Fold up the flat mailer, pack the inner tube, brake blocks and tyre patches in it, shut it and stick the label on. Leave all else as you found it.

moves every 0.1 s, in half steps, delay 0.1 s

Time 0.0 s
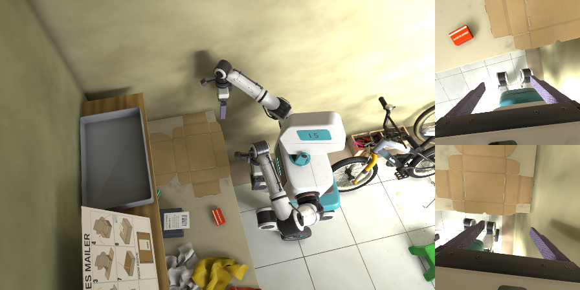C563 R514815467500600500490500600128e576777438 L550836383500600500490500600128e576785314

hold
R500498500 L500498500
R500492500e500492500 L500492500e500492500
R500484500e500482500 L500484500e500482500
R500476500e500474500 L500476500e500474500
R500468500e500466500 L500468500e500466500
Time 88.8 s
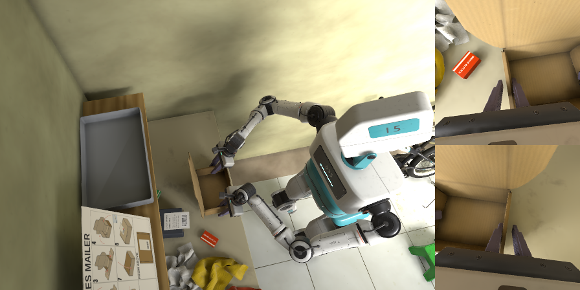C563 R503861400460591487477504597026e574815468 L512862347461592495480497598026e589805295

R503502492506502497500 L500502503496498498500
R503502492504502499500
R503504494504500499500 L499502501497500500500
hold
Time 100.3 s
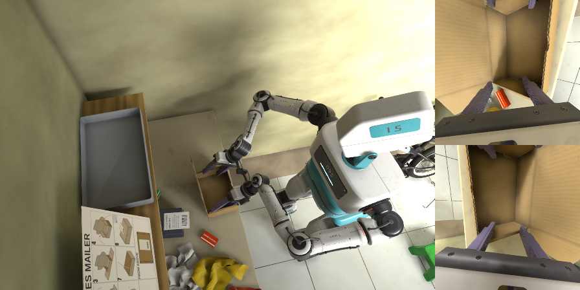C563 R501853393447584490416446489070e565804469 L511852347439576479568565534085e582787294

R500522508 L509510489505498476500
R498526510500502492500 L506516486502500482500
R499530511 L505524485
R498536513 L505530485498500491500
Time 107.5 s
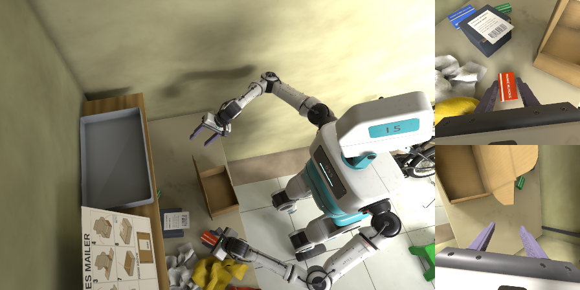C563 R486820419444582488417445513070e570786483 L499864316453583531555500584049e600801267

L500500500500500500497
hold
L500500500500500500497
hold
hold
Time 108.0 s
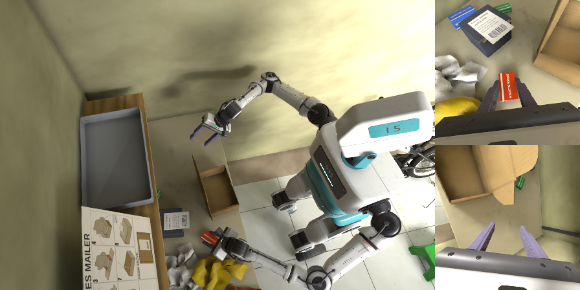C563 R486820419444582488417445513070e570786483 L499864316453583531555500584045e600801267

L501490499500500500497
L504474499
L510452496
L523436493500498500500
L544428492500492500500e525468453
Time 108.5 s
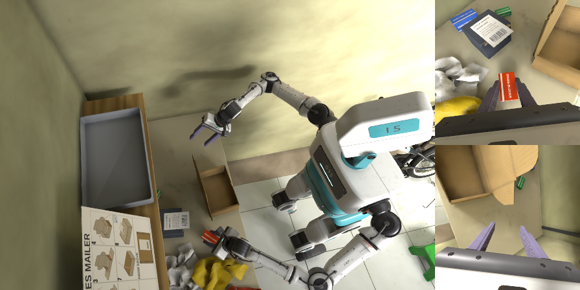C563 R486820419444582488417445513070e570786483 L501857316453582531555500584044e601798262

L564428493501486499500
L575428499501482499500
L575434511500478497500
L558446540500474497500
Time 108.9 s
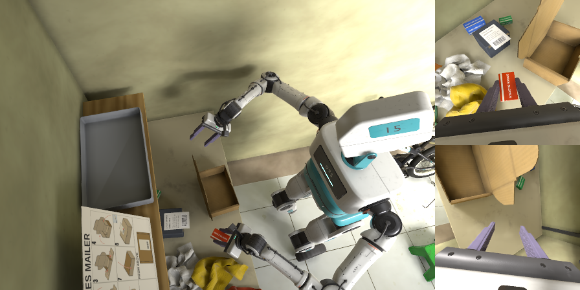C563 R486820419444582488417445513070e570786483 L515841315449582525545500589044e609792252

L536464570500468497500
L514484593500468497500
L498498602499472499500
L489510601499476499500
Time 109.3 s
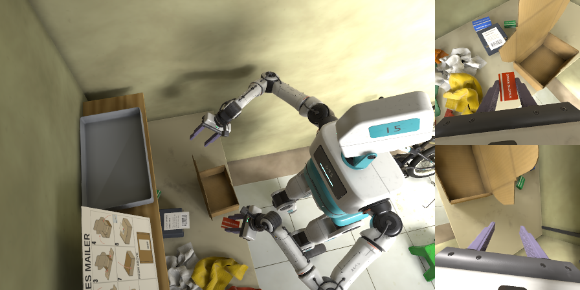C563 R486820419444582488417445513070e570786483 L521835331446583513523500597044e598793264

L484518601501480499500e442506596
L480522600501484499500
L480522594500488500500
L484518574500492500500
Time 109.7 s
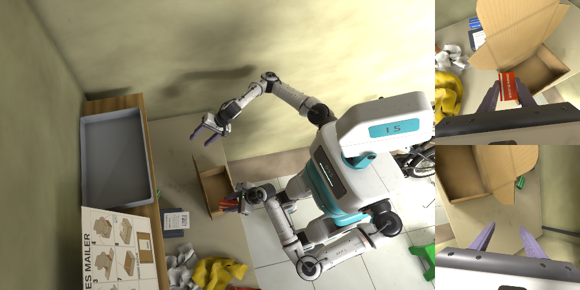C563 R486820419444582488417445513070e570786482 L517838353446584505509500600044e587794286

R500500500 L489512550500494500500
L495506524
L498502507501500501500
hold
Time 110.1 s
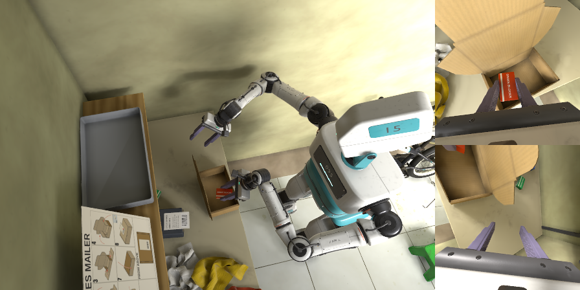C563 R486820419444582488417445513070e570786483 L515841362446584502505500600044e585795293

hold
L497516500
L490534501
L483558502
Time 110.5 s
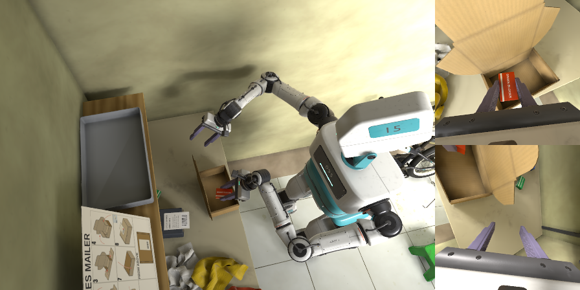C563 R486820419444582488417445513070e570786483 L514843362445584503505500600044e585796294

L480574505e508524515
L481578503e508524515
L486566502
L493542501
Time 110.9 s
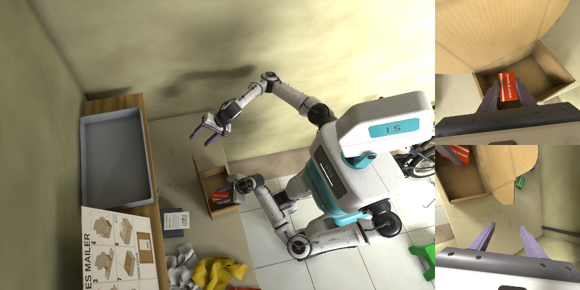C563 R486820419444582488417445513070e570786483 L510859362446584503505500600044e587802297

L497520500
L500508500500502500500
hold
hold
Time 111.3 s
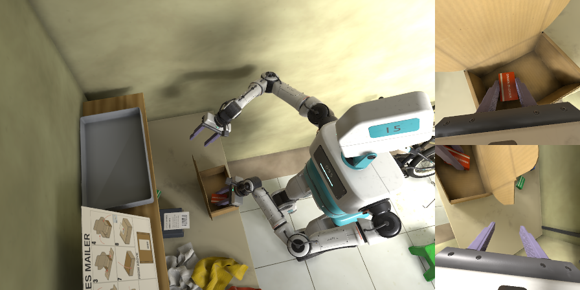C563 R486820419444582488417445513070e570786483 L510863363445584503506500600044e588803297

hold
hold
hold
L500498500
hold
L500498500
hold
hold
L500500500500500500512
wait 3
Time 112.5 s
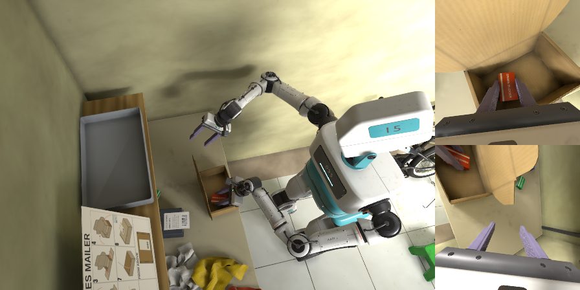C563 R486820419444582488417445513070e570786483 L510863362445584503506500600044e588803297

hold
hold
L503494500
L503482500
L504464499
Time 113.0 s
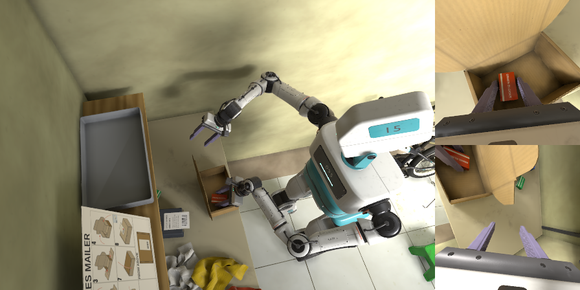C563 R486820419444582488417445513070e570786483 L510862363445584503506500600056e587803297

L510444499
L518424499
L528410499e488462481
L529416496e490462483
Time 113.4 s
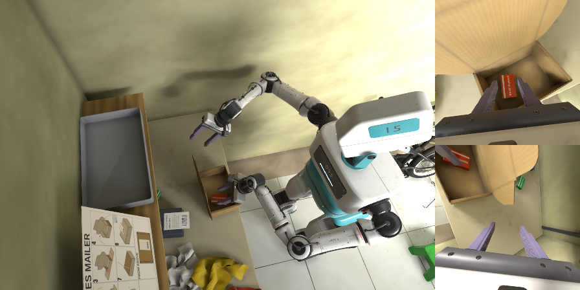C563 R486820419444582488417445513070e570786483 L513848362445584504506500600056e586797293

L521438497e492472491
L513464499e494484497
L506486500
hold
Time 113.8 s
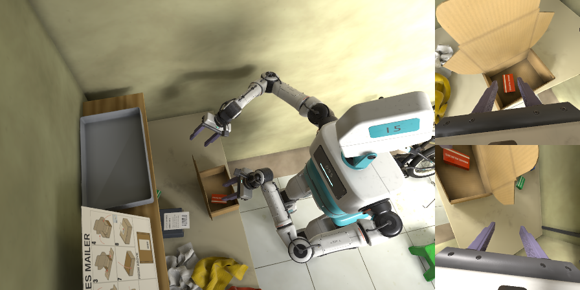C563 R486820419444582488417445513070e570786483 L517836362445584504506500600056e584793292

hold
hold
R494514508496500498503 L506496489503500500500
R486530518492502497500 L515490475506500500500
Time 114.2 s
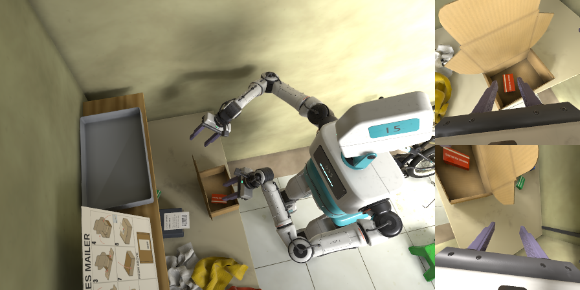C563 R485821420444582487417446514070e571786483 L518836361445584504506499600056e585793291

R479550530486504494500 L528484456510500499500
R473564541482504492500 L535478444514500498500
R468572545481504491500 L540476437516500499500
R467572547481504491500 L543476437516500499500e546504417
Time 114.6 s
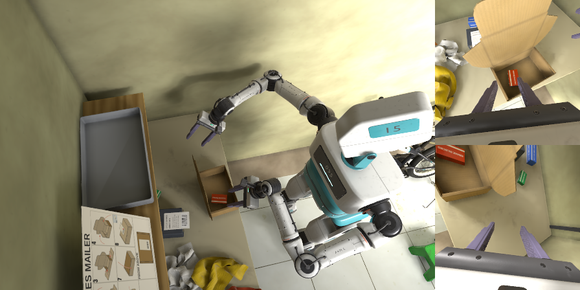C563 R480834428449583479415453522073e575787486 L525831350445583512506489599056e592795275

R468572545481504491500 L540476437516500497500
R471570543482504492500 L537478439516500497500
R477556534486502494500 L531484453511500498500
R483536523492502497500 L521488467507500499500
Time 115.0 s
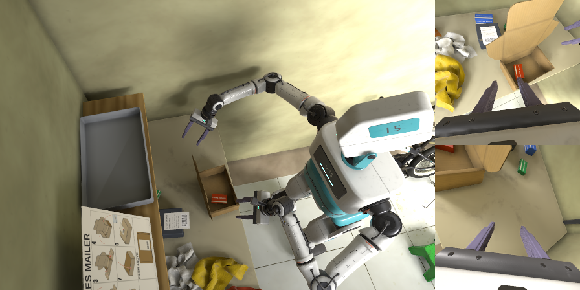C563 R473849437454583468412463530073e575791484 L533827338446582522506478597056e603796260

R492518512496502498500 L509494483
hold
L500500500
hold
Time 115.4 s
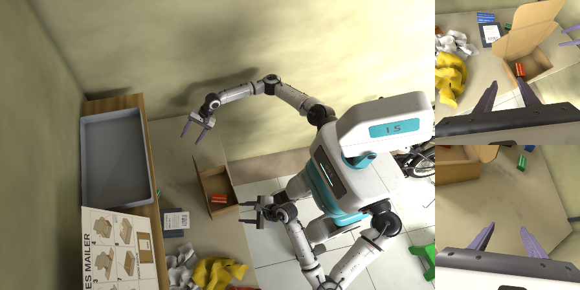C563 R472851438454583467412464531073e575792484 L535826336447582523506477597056e605796258

hold
hold
R500498500
R499496499
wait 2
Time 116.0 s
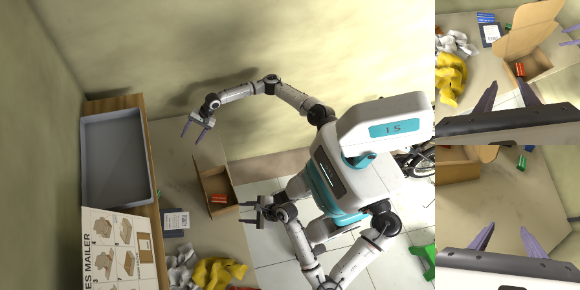C563 R472851438454583467412464531073e575792484 L535826335447582522506477597056e605796258

hold
B504500502
B516500508
B532501517
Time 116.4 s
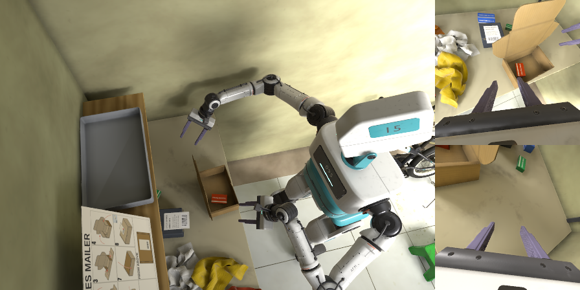C563 R470850436454582467412463531073e571792482 L533825334446581522505477597056e603796257

B546501523
B551501526
R499502499 B548501525
B539501520
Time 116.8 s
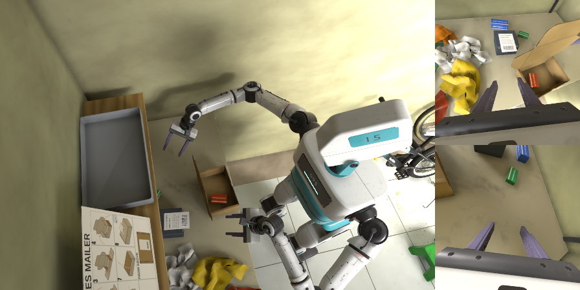C563 R448851417457583464410464525073e551792472 L518826320445582518499477597056e595796249

R503498503 B524500512
hold
hold
hold
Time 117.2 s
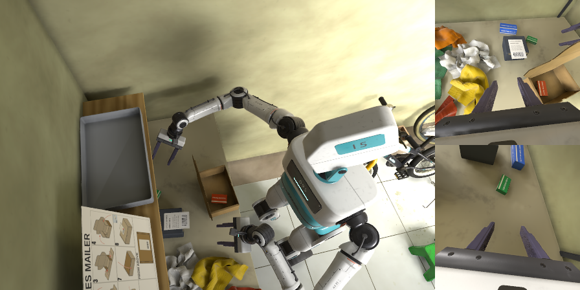C563 R439851409458583463409464522073e536792465 L512826313445582517496477597056e589796243

hold
hold
hold
R492500485493502495500
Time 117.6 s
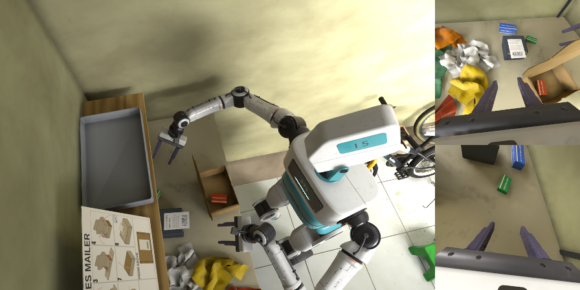C563 R439851409458583463409464522073e536792465 L512826313445582517496477597056e589796243

R482500468485504489500
R474500442474508483500
R474498421468510480500
R483498407470508482500
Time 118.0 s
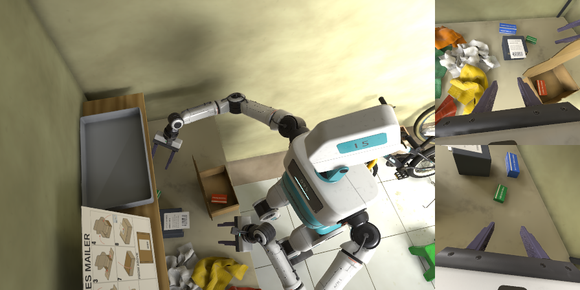C563 R435851397465579450407479532073e529798455 L512826313445582517496477597056e589796243

R492496405475506485500
R499496406478506488500
R503494411481506488500
R502494431483504491500
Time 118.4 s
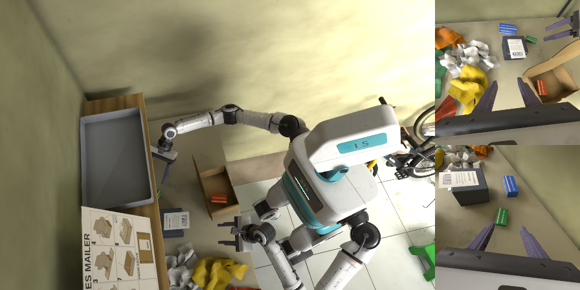C563 R434850377471573438408496538073e524802444 L512826313445582517496477597056e589796243

R501496453489502494500
R501500477
hold
R500500500
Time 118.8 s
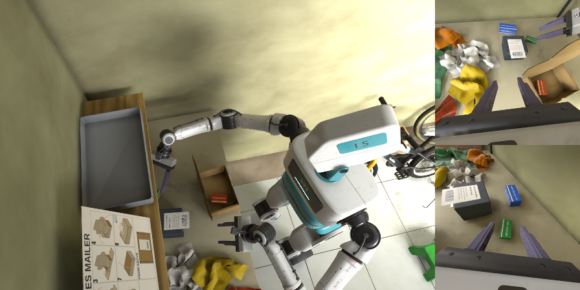C563 R434849370473571435408500539073e523803440 L512826313445582517496477597056e589796243

hold
R500500500
hold
hold
R501500501
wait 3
R499508496500500500486
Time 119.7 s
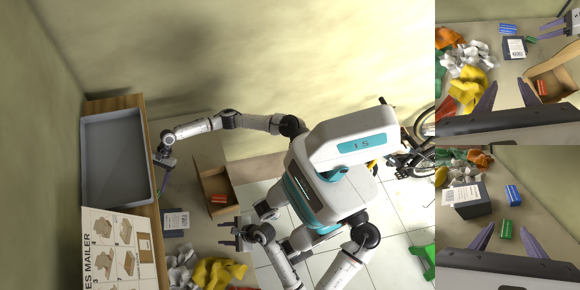C563 R434849370473571435408500539073e523803441 L512826313445582517496477597056e589796243

R496518490
R492530483
R490538480
R490542477
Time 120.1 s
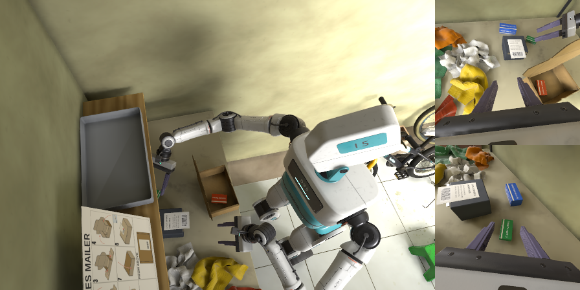C563 R433855367473571435408500539059e522805436 L512826313445582517496477597056e589796243

R490540477
R491532481
R495522488500502500500
R499510496
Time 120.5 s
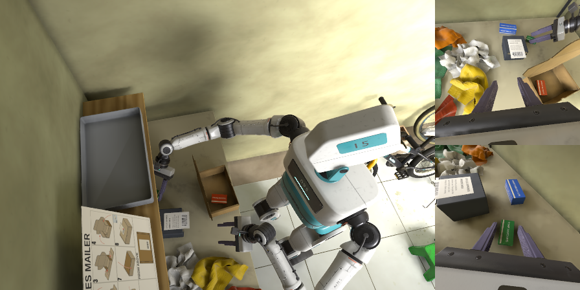C563 R431862363473571435408500539059e521807430 L512826313445582517496477597056e589796243

hold
hold
R499502499500500500497
R497502497
R497502497
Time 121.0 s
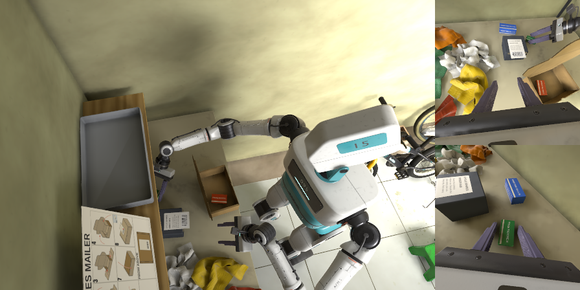C563 R431863363472571435408500539059e521807429 L512826313445582517496477597056e589796243

R499502499
R499502499500500500497
hold
R500500500500500500497
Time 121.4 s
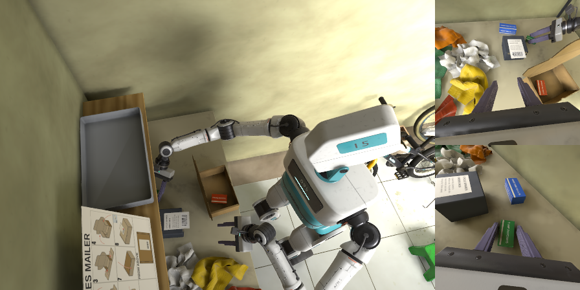C563 R431863362473571435408500539053e521807428 L512826313445582517496477597056e589796243

hold
R500500500500500500497
hold
R500500500500500500497
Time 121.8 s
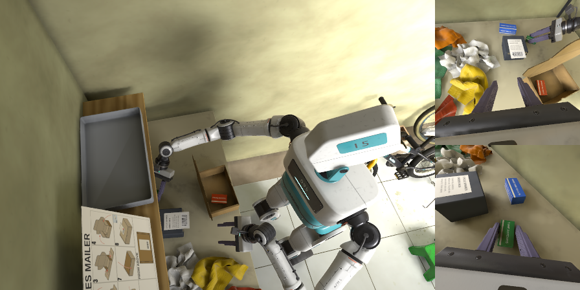C563 R431863362473571435408500539047e521807428 L512826313445582517496477597056e589796243

hold
R500500500500500500497
hold
R500500500500500500497
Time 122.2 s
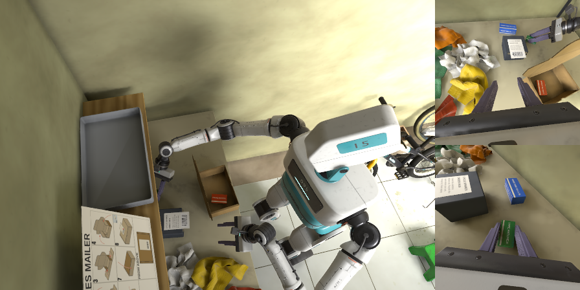C563 R431863362473571435408500539041e521807428 L512826313445582517496477597056e589796243

hold
hold
R501488501
R503474506
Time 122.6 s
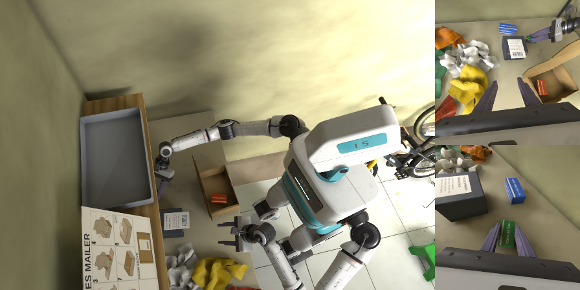C563 R431863362473571435408500539039e521807429 L512826313445582517496477597056e589796243

R508456517
R515446532501498501500e506480551
R525452561503496500500
R536462584504494499500
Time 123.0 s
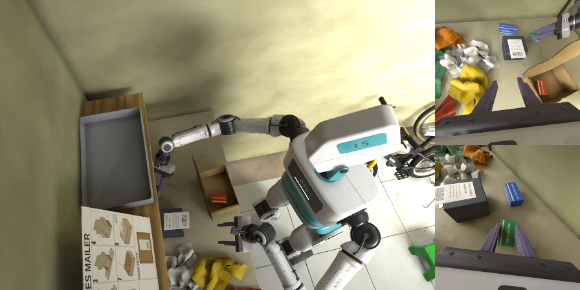C563 R433853368472571436408499539039e523804440 L512826313445582517496477597056e589796243

R539470594504492499500
R541470595503490497500
R541472595504490496500
R541472595506492497500
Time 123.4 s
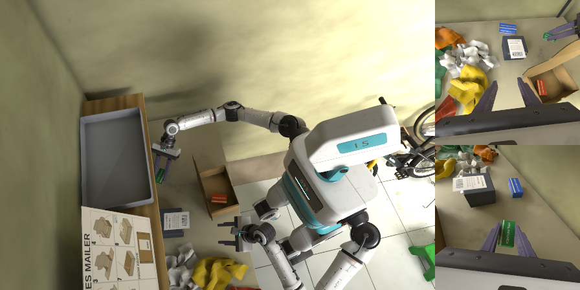C563 R442846388477574437406499534039e530799455 L512826313445582517496477597056e589796243

R542472594506492497500
R547472593506492497500
R561472577506490497500
R581470553506488497500e555426566
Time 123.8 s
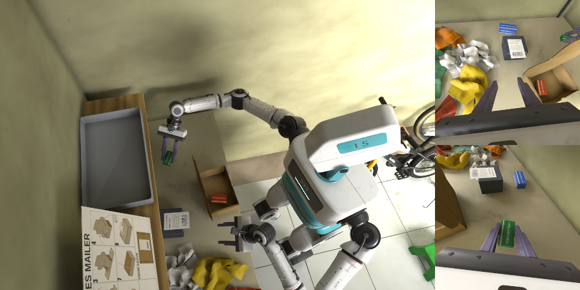C563 R451840409481577439404499528039e539790468 L512826313445582517496477597056e589796243

R595472524507488499500
R603476501507490499500
R607478487506488497500
R607480484507488496500
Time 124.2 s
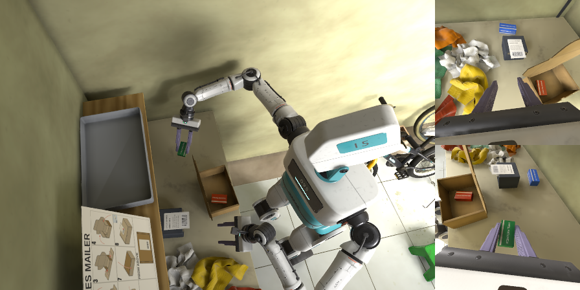C563 R472835413487580442402498520039e551760478 L512826313445582517496477597056e589796243

R602486475507490496500
R598492462504492496500
R585506442503492497500
R569518427504492499500
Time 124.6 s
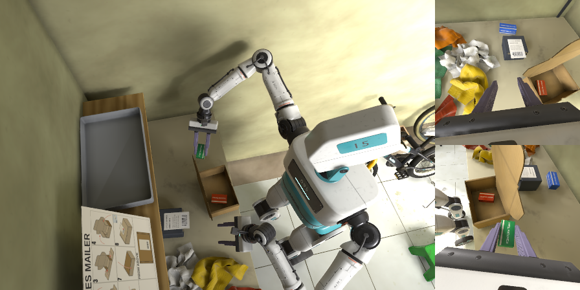C563 R494832406492583445401499513039e558743477 L512826313445582517496477597056e589796243

R561526418503494497500e474494486
R555524418503494497500e463496483
R541518435
R528512456500498500500
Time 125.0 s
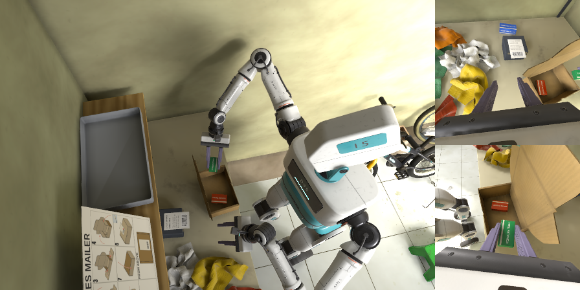C563 R507837389496585448400500508039e551742474 L512826313445582517496477597056e589796243

R512506478
hold
R500500500
hold
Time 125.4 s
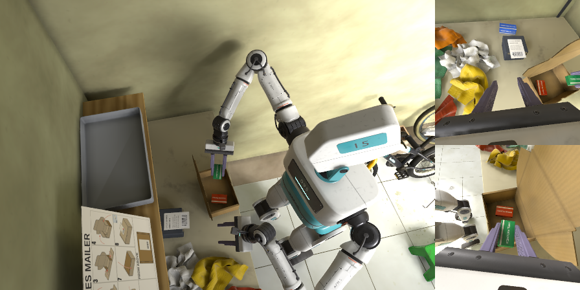C563 R510838385496585448400500508039e549742473 L512826313445582517496477597056e589796243

R500502500
R499514496
R498530491500498500500
R498552486e465532491
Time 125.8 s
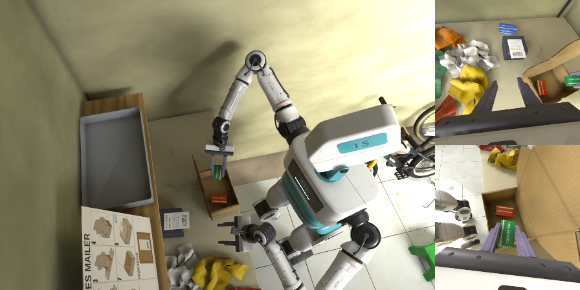C563 R510842384496585447400500507039e547745473 L512826313445582517496477597056e589796243

R498568480500498500500e458548490
R497570481e457548482
R495566483e455528474
R499552487e460512471
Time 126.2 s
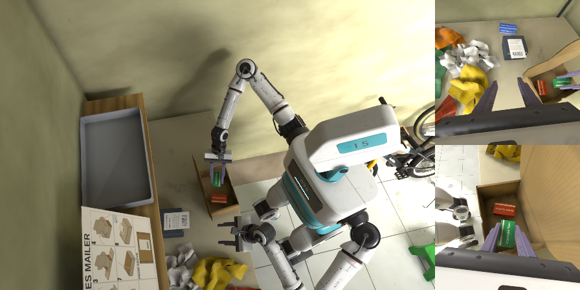C563 R509856380497585448400500507039e538753469 L512826313445582517496477597056e589796243

R503538494500498500500
R501524501
R500516503
hold
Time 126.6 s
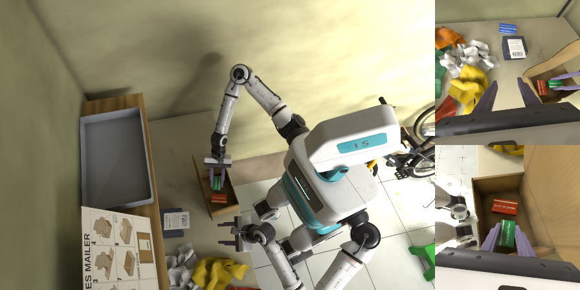C563 R509862379497585447400500505040e534755466 L512826313445582517496477597056e589796243

hold
R501508501503502500512
hold
hold
